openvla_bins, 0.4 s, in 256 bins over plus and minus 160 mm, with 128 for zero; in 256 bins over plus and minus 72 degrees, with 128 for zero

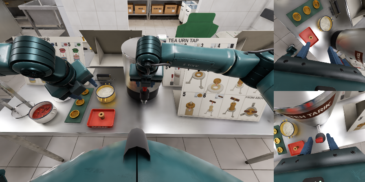R 35 -29 489, 3 33 94, 100 5 -5, 46. L -183 -3 419, 5 29 96, 73 -66 16, 60. Base. Head 0 48. Camera 561, 0 -67 -74

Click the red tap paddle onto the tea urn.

133 126 100 128 128 128 107 128 128 128 128 128 128 139 128 128 128 128 128
